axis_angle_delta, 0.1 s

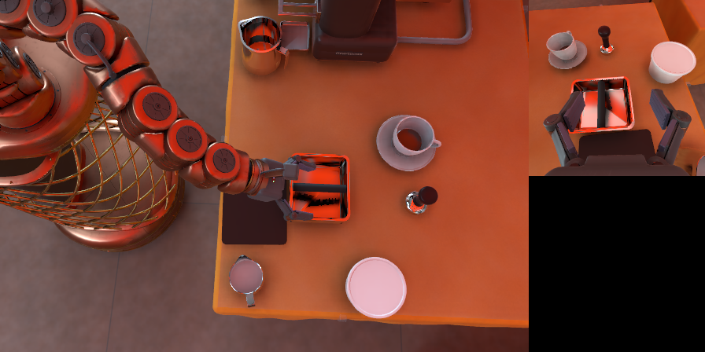R 734 -227 186, 82 -4 -57, -4 -100 1, 90. Camera 648 -431 1024, -1 27 -96, 100 4 0

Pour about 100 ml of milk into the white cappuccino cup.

position: -4.0 -3.5 -1.1; rotation: 0.39 0.87 0.30 1.0; gripper: 8.7
